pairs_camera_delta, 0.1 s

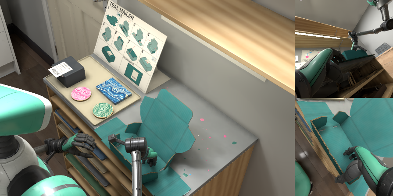R -29 274 1482, -11 85 52, 42 -43 80, 89, tips 15 -3 125, 21 95 125, 4 106 123, -12 93 122, -27 91 109. L -241 232 1629, 93 36 -8, -19 66 73, 43, tips 15 -18 124, 21 -76 125, 4 -76 125, -12 -77 122, -27 -78 110. Base. Camera 2083, 1 -71 -70

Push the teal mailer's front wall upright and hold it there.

R: position x=-2 y=+11 z=+4 rotation rx=-2.5 ry=-1.0 rz=+1.0 grip=-3 thumb thumb_x=+0 thumb_y=+1 thumb_z=+0 index index_x=+0 index_y=+0 index_z=+0 middle middle_x=+0 middle_y=-5 middle_z=+3 ring ring_x=+0 ring_y=+0 ring_z=+0 little little_x=-1 little_y=+3 little_z=-2 | L: position x=+8 y=-3 z=+4 rotation rx=-0.1 ry=-0.1 rz=+0.1 grip=-1 thumb thumb_x=+0 thumb_y=+0 thumb_z=+0 index index_x=+0 index_y=+0 index_z=+0 middle middle_x=+0 middle_y=+0 middle_z=+0 ring ring_x=+0 ring_y=+0 ring_z=+0 little little_x=+0 little_y=+0 little_z=+0 | base forward=+0 left=+0 turn_left=+0.0
